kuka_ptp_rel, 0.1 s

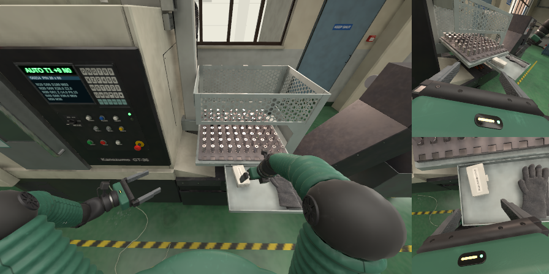R joints -8 16 -19 119 22 30 145, 499 -245 180, 30 4 -95, 13 -99 0, 110. L joints 49 30 1 129 79 76 20, 454 258 232, 65 -70 -28, -74 -67 -2, 110. Torso joints 694. Base. Head 0 42. Camera 116 1 827, 74 0 -67, 0 -100 0

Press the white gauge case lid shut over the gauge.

END
